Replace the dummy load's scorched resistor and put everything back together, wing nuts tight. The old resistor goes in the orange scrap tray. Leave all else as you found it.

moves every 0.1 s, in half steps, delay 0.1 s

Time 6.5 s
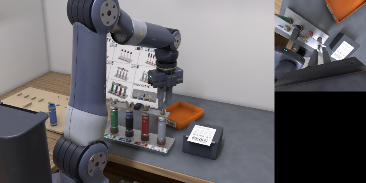C524 R525625494500600500590500543018e476534433

hold
hold
R500498500500500500482
hold
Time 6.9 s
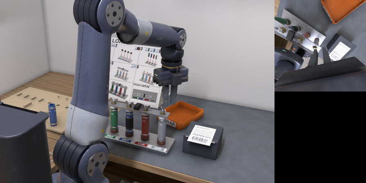C524 R529624495500600500590501543018e478534435

hold
R500500497
hold
hold
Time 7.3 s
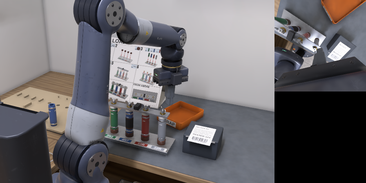C524 R529624495499600499590501543000e478534435

hold
R500512500
R499522502
R484518511500504500500
